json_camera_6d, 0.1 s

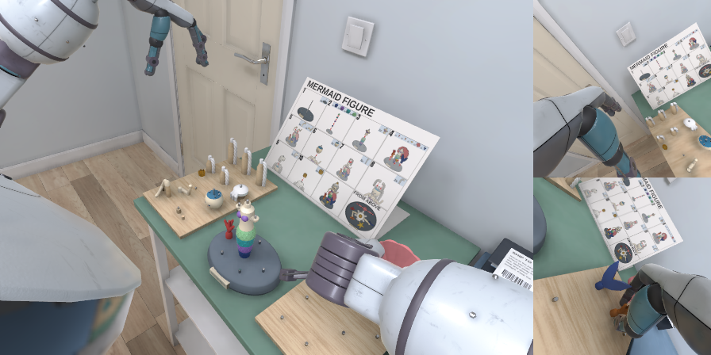R 208 228 663, 34 78 52, 40 -62 67, 10, tips 21 36 153, 23 80 155, 9 54 93. L -217 -278 802, -8 79 60, -74 36 -57, 119, tips 21 14 152, 30 -130 154, 6 -130 154. Camera 609, 8 -79 -60
{"right": {"position": [0.208, 0.228, 0.663], "rotation": [-0.851, 0.019, 0.524, 0.401, -0.622, 0.673], "gripper": 0.010, "thumb": [0.021, 0.036, 0.153], "index": [0.023, 0.080, 0.155], "middle": [0.009, 0.054, 0.093]}, "left": {"position": [-0.217, -0.278, 0.802], "rotation": [0.670, 0.489, -0.558, -0.738, 0.360, -0.571], "gripper": 0.119, "thumb": [0.021, 0.014, 0.152], "index": [0.030, -0.130, 0.154], "middle": [0.006, -0.130, 0.154]}}

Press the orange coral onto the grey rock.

{"right": {"position": [0.208, 0.228, 0.663], "rotation": [-0.851, 0.019, 0.524, 0.401, -0.622, 0.673], "gripper": 0.006, "thumb": [0.021, 0.040, 0.153], "index": [0.023, 0.077, 0.154], "middle": [0.009, 0.054, 0.093]}, "left": {"position": [-0.217, -0.278, 0.802], "rotation": [0.671, 0.489, -0.558, -0.738, 0.360, -0.571], "gripper": 0.119, "thumb": [0.021, 0.014, 0.152], "index": [0.030, -0.130, 0.154], "middle": [0.006, -0.130, 0.154]}}
